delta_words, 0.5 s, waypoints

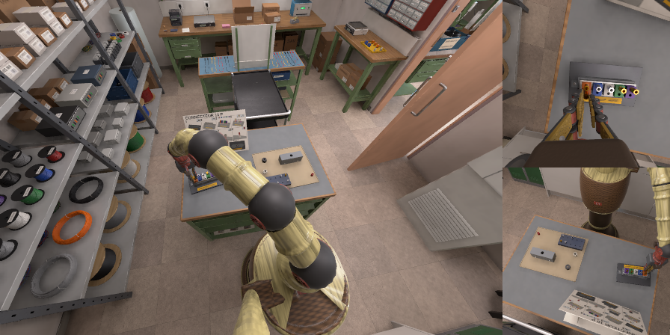R -352 910 502, 0 100 -1, 89 0 46, 10. Base. Camera 1027, 0 85 53, 100 -1 0

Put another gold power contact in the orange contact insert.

R right 1 down 9 near 1 tipaway 0 close 5 B500500500
